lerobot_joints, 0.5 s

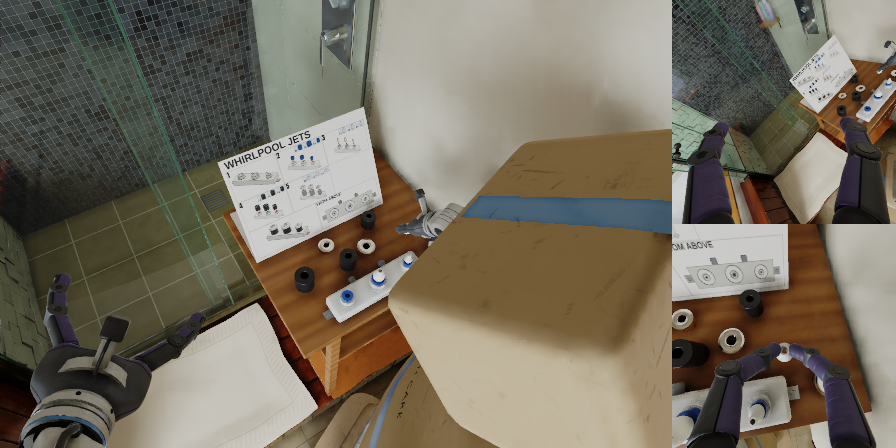R joints -26 10 17 115 -1 -60 119, 293 -477 106, 47 -33 -82, -57 -82 1, 7, tips 0 -11 146, 0 12 146. L joints 92 51 -42 134 -76 -2 -170, 404 138 583, 58 -65 -49, -81 -41 -42, 126, tips 0 75 146, 0 -74 147. Torso joints 752. Base. Camera 114 178 1036, 30 -48 -82, -82 -57 3
{"right_j1.pos": -26.4, "right_j2.pos": 10.5, "right_j3.pos": 17.2, "right_j4.pos": 115.0, "right_j5.pos": -1.1, "right_j6.pos": -60.1, "right_j7.pos": 119.4, "right_grip.pos": 6, "right_thumb_x.pos": 0.0, "right_thumb_y.pos": -11.2, "right_thumb_z.pos": 145.9, "right_index_x.pos": 0.0, "right_index_y.pos": 12.3, "right_index_z.pos": 146.3, "left_j1.pos": 91.8, "left_j2.pos": 51.3, "left_j3.pos": -42.0, "left_j4.pos": 133.8, "left_j5.pos": -75.8, "left_j6.pos": -1.5, "left_j7.pos": -169.6, "left_grip.pos": 100, "left_thumb_x.pos": 0.0, "left_thumb_y.pos": 74.6, "left_thumb_z.pos": 146.0, "left_index_x.pos": 0.0, "left_index_y.pos": -74.1, "left_index_z.pos": 146.5, "t1.pos": 751.6, "forward.pos": 0.0, "left.pos": 0.0, "turn_left.pos": 0.0}

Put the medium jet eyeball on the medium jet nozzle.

{"right_j1.pos": -29.1, "right_j2.pos": 11.6, "right_j3.pos": 0.5, "right_j4.pos": 126.7, "right_j5.pos": 6.2, "right_j6.pos": -64.4, "right_j7.pos": 107.1, "right_grip.pos": 0, "right_thumb_x.pos": 0.0, "right_thumb_y.pos": -0.5, "right_thumb_z.pos": 141.4, "right_index_x.pos": 0.0, "right_index_y.pos": -3.2, "right_index_z.pos": 139.6, "left_j1.pos": 91.6, "left_j2.pos": 51.3, "left_j3.pos": -42.0, "left_j4.pos": 133.9, "left_j5.pos": -75.7, "left_j6.pos": -1.7, "left_j7.pos": -169.7, "left_grip.pos": 100, "left_thumb_x.pos": 0.0, "left_thumb_y.pos": 74.6, "left_thumb_z.pos": 146.0, "left_index_x.pos": 0.0, "left_index_y.pos": -74.1, "left_index_z.pos": 146.5, "t1.pos": 752.6, "forward.pos": 0.1, "left.pos": -0.1, "turn_left.pos": 0.0}
